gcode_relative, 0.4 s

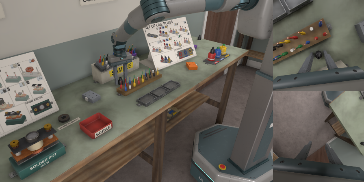R 591 -599 199, 0 0 -100, 48 88 0, 62. L 366 708 18, 0 0 -100, 0 100 0, 46. Base. Camera -701 1177 651, 75 -41 -52, -47 -88 0

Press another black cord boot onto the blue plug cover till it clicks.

T2 G91 G1 X0.6 Y-0.1 Z-0.1
